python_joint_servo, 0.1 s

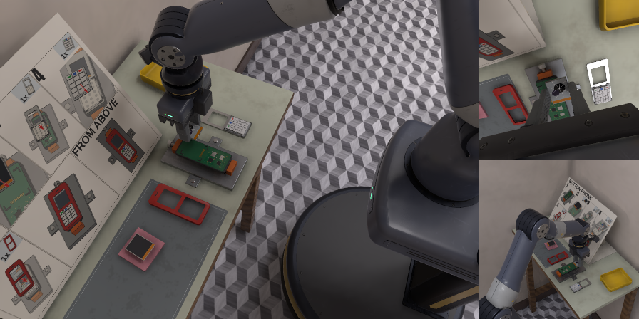R joints -16 44 75 0 61 16, 551 140 71, 0 0 -100, -1 -100 0, 33. Torso joints 467. Base. Camera 305 514 698, 18 -47 -86, -92 -39 3
arm.servo_j([-0.277, 0.769, 1.311, 0.000, 1.065, 0.285])
arm.gripper.move(0.033)
torso.move(0.467)
base.move(0.000, 0.000, 0.000)

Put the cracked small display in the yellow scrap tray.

arm.servo_j([-0.193, 0.813, 1.234, -0.001, 1.099, 0.201])
arm.gripper.move(0.023)
